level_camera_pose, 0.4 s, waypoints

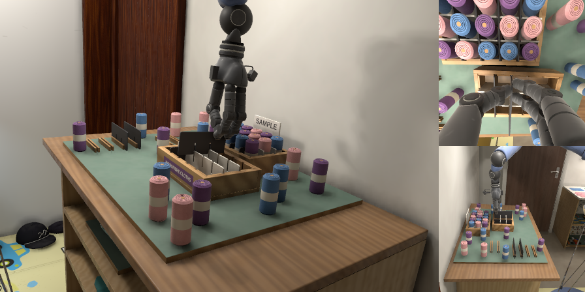R 22 215 884, -5 100 -7, 53 -4 -85, 0, tips 0 -10 176, 15 9 177, -15 9 178. Base. Camera 339, 2 28 96, 100 -8 0
R505554471495600493553496415000t500500500i500500500m500500500 B500500500

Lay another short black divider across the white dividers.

R506557471498600494553496415000t500519490i500486494m500485493
